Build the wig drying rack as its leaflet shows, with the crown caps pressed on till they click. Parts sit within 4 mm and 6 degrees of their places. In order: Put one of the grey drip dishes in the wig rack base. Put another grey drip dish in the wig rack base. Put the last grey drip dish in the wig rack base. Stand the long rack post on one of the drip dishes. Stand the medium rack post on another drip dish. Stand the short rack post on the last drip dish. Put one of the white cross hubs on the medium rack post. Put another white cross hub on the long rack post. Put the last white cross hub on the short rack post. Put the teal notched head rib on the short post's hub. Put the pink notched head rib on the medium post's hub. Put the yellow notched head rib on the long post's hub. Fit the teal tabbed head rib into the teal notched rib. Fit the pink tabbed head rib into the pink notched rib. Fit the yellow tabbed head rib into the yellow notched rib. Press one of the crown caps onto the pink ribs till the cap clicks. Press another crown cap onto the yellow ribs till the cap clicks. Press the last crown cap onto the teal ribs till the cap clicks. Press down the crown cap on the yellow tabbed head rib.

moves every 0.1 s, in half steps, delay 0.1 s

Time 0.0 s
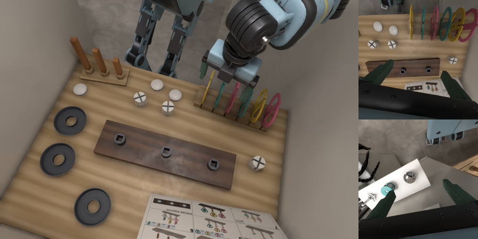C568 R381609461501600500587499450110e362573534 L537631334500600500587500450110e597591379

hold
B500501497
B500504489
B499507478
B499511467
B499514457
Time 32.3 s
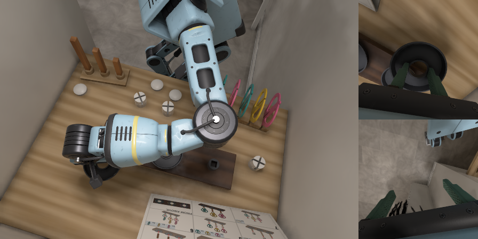C568 R432609516500600500522500403110e472573580 L454684292500600501401500489044e528618302

B491479516
B489474520
B487470524
B485467526
B484465527
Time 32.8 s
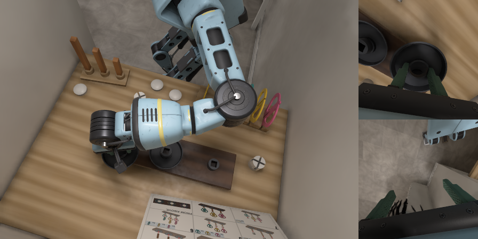C568 R430609525501600500530500404110e465573592 L468684303500600500402500482044e543618319

B484465528
B485466527
B486467526
B487470524
B489474521
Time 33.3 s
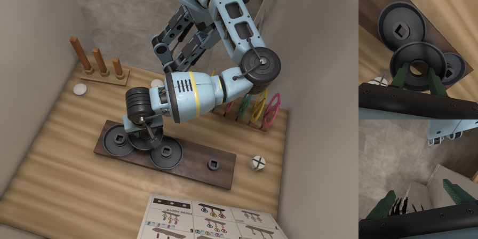C568 R426610537501600500539499408110e454573606 L486683320500600500404500472044e559618342

B490478517
B493484512
B496491507
hold
hold
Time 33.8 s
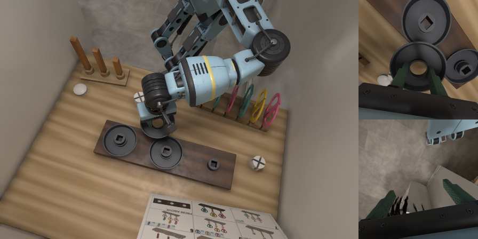C568 R424610541501600500543499410110e449573612 L493683327500600500405500468044e565618352

hold
hold
hold
hold
hold
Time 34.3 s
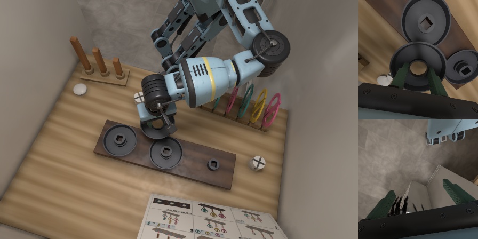C568 R424609541501600500543499409110e449573611 L493684326500600500405500468044e565618352

L504500498
L519494490
L536486476500498500500
L554482464500496500500
L570480455500496500500
L582482448500494500500
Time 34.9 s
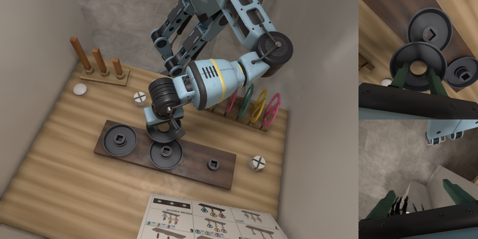C568 R424610541501600500543499409110e449573611 L502681320500600500406500467044e571624357

L585486444499494498500
L587494443499494498500
L585502444e520506516
L585510444500496500500
L585516444499494498500
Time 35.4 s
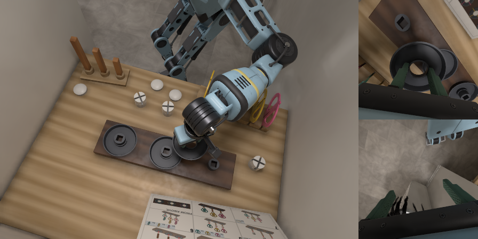C568 R424609541501600500543499409110e449573611 L528679304499600501408500462044e578628362

L578522449497494499500
L570526455497496499500
L548532469
L522534484
L506522493
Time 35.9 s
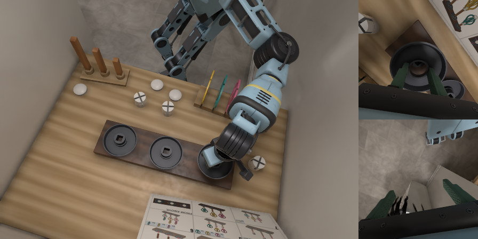C568 R424609541500600500543499410110e449573611 L543686294500600500409500459044e578630362

L501508497500498500500
hold
L498498501500500500500
L498500501
L497502503
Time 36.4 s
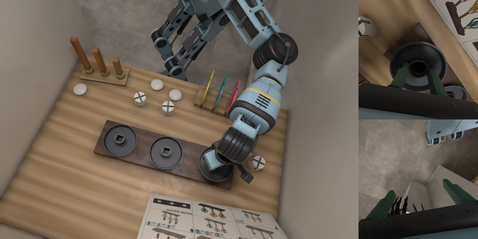C568 R424609541501600500543499410110e449573611 L543688294500600500409500458044e578630362

L496506506
L497508503
L498510501
L500510500
L500510500
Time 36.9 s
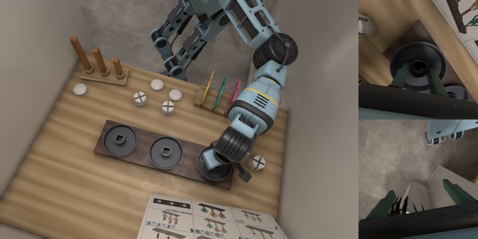C568 R424609541501600500543499409110e449573611 L543690294500600500409500458044e578630362

L500510500
L500510500
L500510500
L500508500
L500508500
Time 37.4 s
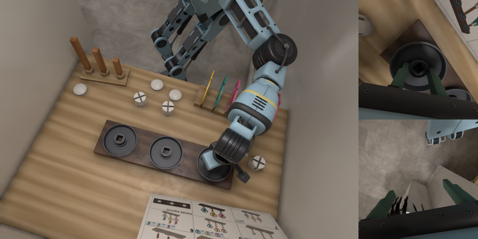C568 R424609541501600500543499409110e449573611 L543693294500600500409500458044e578631362

L500510500
L500510500
L500510500
L500510500
L500510500
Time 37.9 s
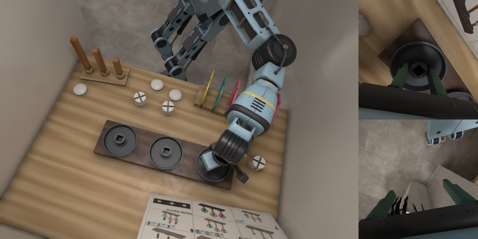C568 R424609541501600500543499409110e449573611 L543696294500600500409500458044e577631362

L500508500
L500508500
L500508500
L500508500
L500508500
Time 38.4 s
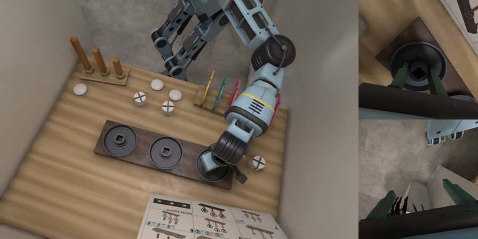C568 R424609541501600500543499410110e449573611 L543698294500600500409500458044e577632362

L500508500
L500512500
L500500500
hold
hold
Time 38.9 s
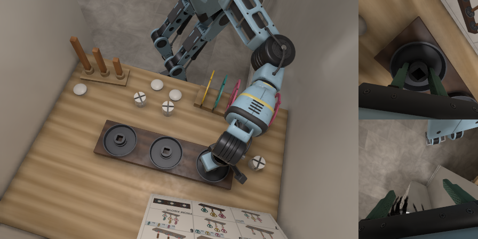C568 R424610541501600500543499409110e449573611 L543698294500600500409500458044e577632362

hold
hold
hold
L500500500500500500519
hold
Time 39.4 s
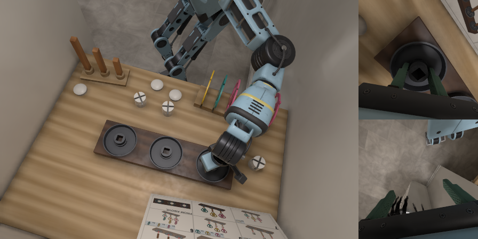C568 R424609541501600500543499409110e449573611 L543698294500600500409500458052e577632362

hold
hold
hold
hold
L500478500
L496454502500502500500
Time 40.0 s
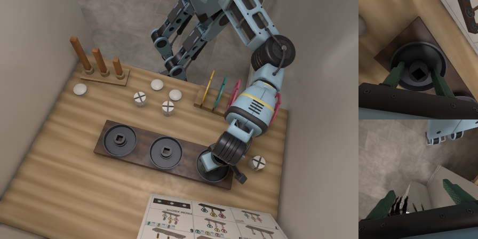C568 R424609541501600500543499409110e449573611 L543696294500600500409500458063e577631362

L483442516497510499500
L463440531495520498500
L441452545492530497500
L426466555490538496500
L419474560490540496500
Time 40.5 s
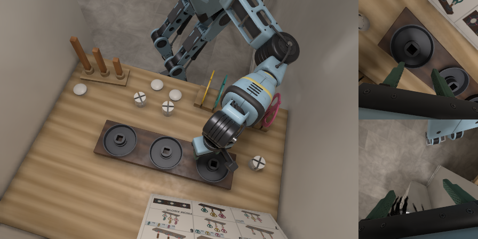C568 R424609541501600500543499409110e449573611 L528682305502600492401500483063e580631365

L417474561488540498500
L417476561489540500500
L418476563490542502500
L417476561490542502500e489480485
L416476562490542502500
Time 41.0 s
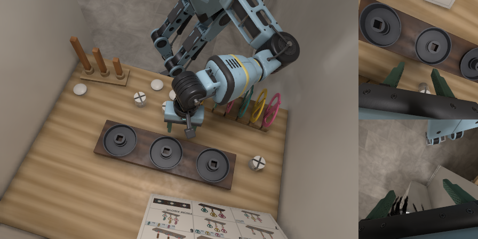C568 R424609541501600500543500409110e449573611 L506675322496598481402500522063e579629363

L416476562489540505500
L416474562489540505500
L416474562489542505500
L416474562492542506500
L414474563492542508500
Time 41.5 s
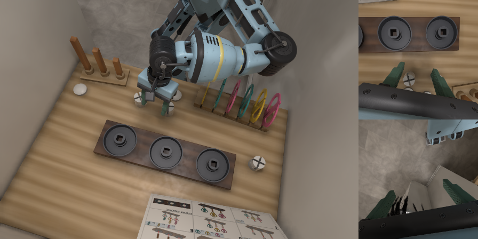C568 R424609541501600500543500409110e449573611 L483668339483595475418500557063e570622355

L414474563491540508500
L414474565491540510500
L414474565493542509500
L414474565493542509500
L414474565494542511500
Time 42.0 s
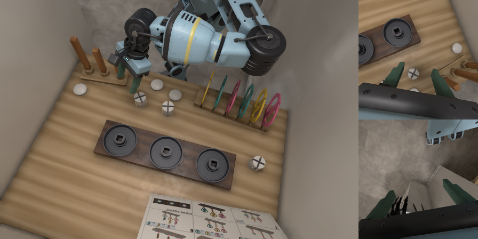C568 R424609541500600500543500409110e449573611 L460661357466591478446500584063e554608347

L413474565494542511500
L413474567496540510500e424452489
L413472567497540512500
L415474566497542514500
L415472566499542513500
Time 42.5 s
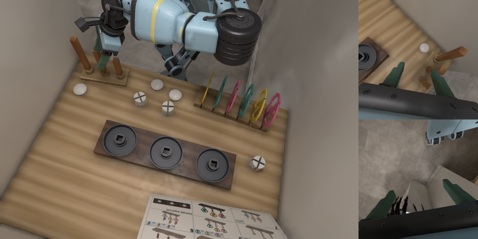C568 R424609541500600500543500409110e449573611 L439655373452587489478500597063e533594345

L413472567499542513500
L416474564499540513500e429474511
L427480557500534511500e437486510
L448498542501524508500
L472516521501514506500
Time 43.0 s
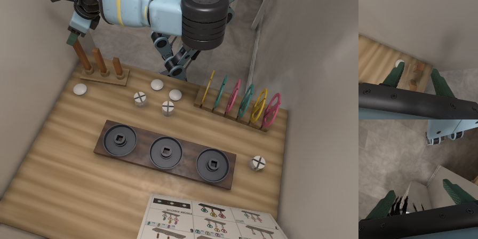C568 R424609541500600500543499409110e449573611 L419650389443582506511500599063e515588348

L490516507
hold
hold
hold
L499524498500500500483
L497550497
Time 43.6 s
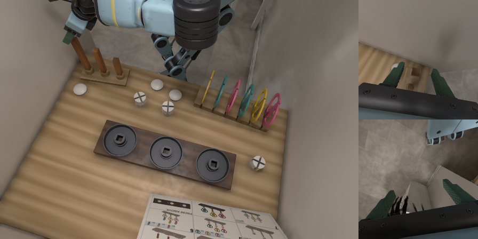C568 R424609541501600500543499409110e449573611 L418652390442581507513500599062e513589348

L495566498
L497568499e483532496
L500564500e487538495
L500552500
L499528498
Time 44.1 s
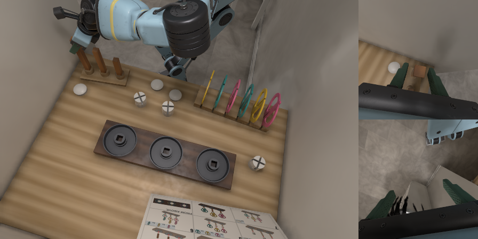C568 R424609541500600500543499409110e449573611 L417670390442581507513500599046e509597347

L500510500
hold
hold
L500500500502500499460
L500500500502500499460
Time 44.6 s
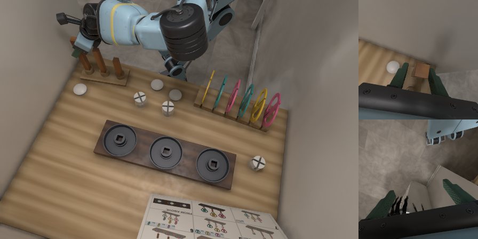C568 R424609541501600500543499409110e449573611 L417672390442581508513500599035e509597347

L500500500500500500460
L500500500498500501473
hold
L500500500500500500500
hold
hold
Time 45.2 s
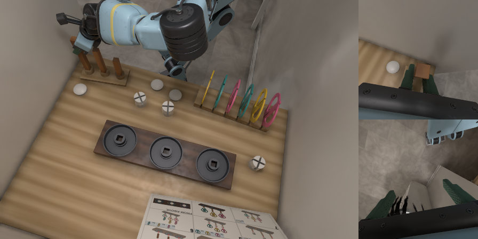C568 R424609541501600500543499409110e449573611 L417672390442581508513500599019e509597347

L500476500
L502454495500498500500
L510442472500490500500
L520444444500482500500
L528456418500474500500e567502489
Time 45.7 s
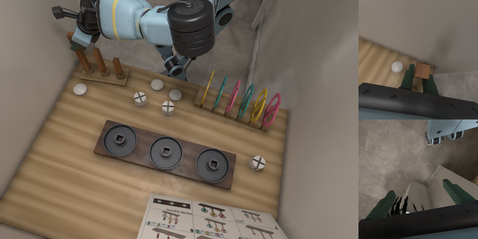C568 R424610541501600500543499409110e449573611 L419660384441581504506500600019e516592347

L535470404500468500500
L539478398500466500500
L541480398500464500500
L545480401500464500500e565522499
L552480402499464498500e559526501
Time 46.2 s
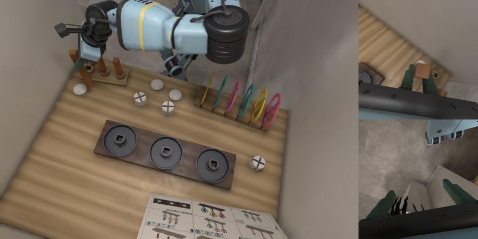C568 R424610541501600500543499409110e449573611 L430654357443581485474499597019e534596345

L558480406499462498500e560526503
L560478407498462501500
L565484413500462500500
L571482417500462500500
L578482423500462500500
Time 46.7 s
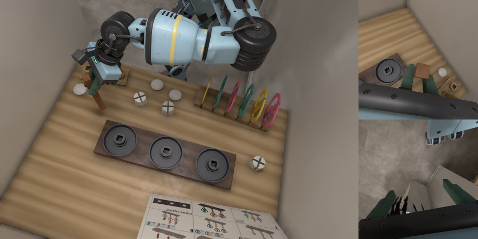C568 R424609541501600500543499409110e449573611 L447649333452581467442499582019e550604347

L582484428500462500500
L587490433499462498500
L591496437499462498500
L596504444500464500500
L597508448498464501500e549546527
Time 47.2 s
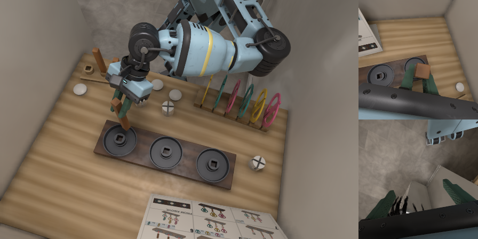C568 R424610541501600500543499409110e449573611 L474647313468581451416499554019e565617352

L599512451497464499500
L600514455499464498500
L598512458500466500500
L589516464500470500500
L562524476499480498500
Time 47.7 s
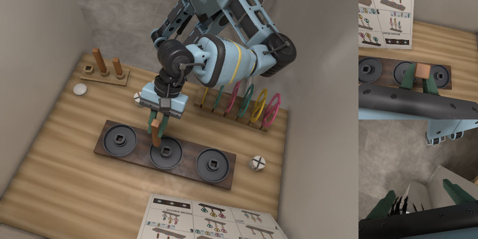C568 R424609541500600500543499410110e449573611 L500651302484581444404499526019e576628360

L530532489499488498500
L509522496
hold
hold
L501500502
L501502502500502500500
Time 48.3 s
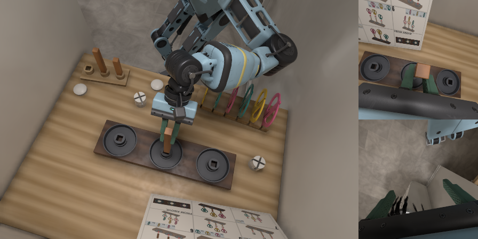C568 R424609541501600500543499410110e449573611 L502655301486581443403500523019e577630362

L502506504
L501508502
L501510502
L500512500
L498512501
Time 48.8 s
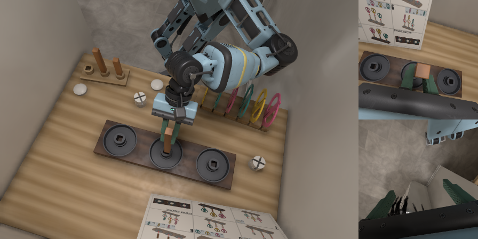C568 R424609541501600500543499409110e449573611 L502657302486581443403500524019e578631363

L500510500
L500510500
L500510500
L500510500
L500512500
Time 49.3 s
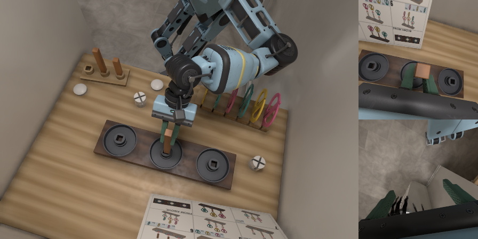C568 R424609541501600500543499409110e449573611 L502659302486581443403500524019e578631363

L503516501
L502498499502500499500
hold
L501492502
hold
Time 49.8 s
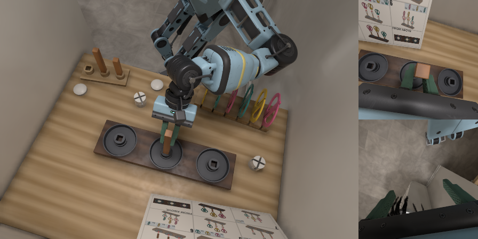C568 R424609541501600500543499410110e449573611 L502659302485581443403499524019e579631363

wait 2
L500502500
L500506500
L502510499
L503512501501500497500
L503514501
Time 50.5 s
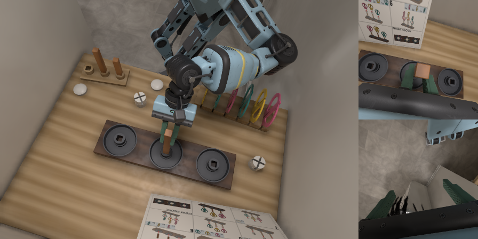C568 R424610541501600500543499409110e449573611 L502661302485580442403499524019e579632364

L503510501
L503510501
L503510501
L503512501
L503512501
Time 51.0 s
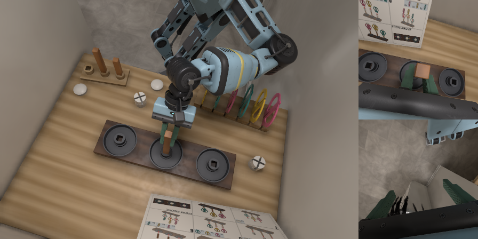C568 R424609541501600500543499409110e449573611 L502663302485580442403499524019e579632364

L503510501
L503510501
L503510501
L503510501
L503510501
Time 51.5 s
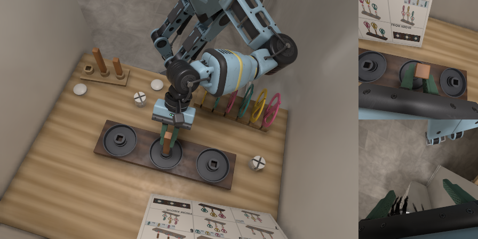C568 R424609541501600500543499410110e449573611 L502665302485580442403499524019e579632364

hold
hold
L503502501
L503504501
L503506501
L504506500
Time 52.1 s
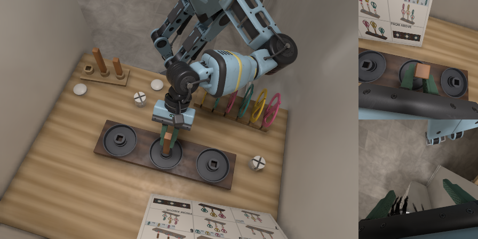C568 R424609541501600500543499410110e449573611 L502666302485580442403499524019e579632364

L504508500
L504510500
L503512501
L500500500500500500500
L502500499502500499500
hold
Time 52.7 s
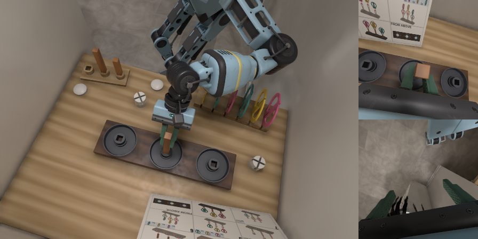C568 R424610541501600500543499410110e449573611 L502666302485580442403499524019e579633364

hold
hold
hold
L503502501501500497521
hold
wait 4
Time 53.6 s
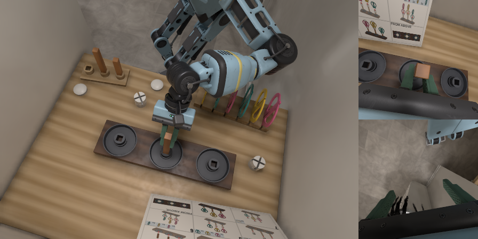C568 R424609541501600500543499410110e449573611 L502667302486581443403500524032e579633365

hold
hold
hold
hold
hold
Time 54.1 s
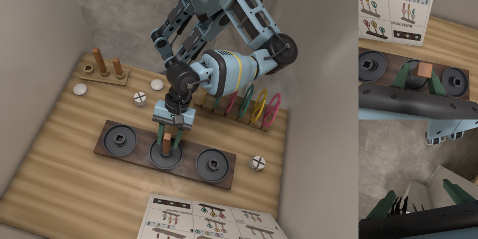C568 R424609541501600500543499410110e449573611 L502667302486581443403500524040e579632364

hold
hold
hold
L500476500500500500506
L500450500
L498424501
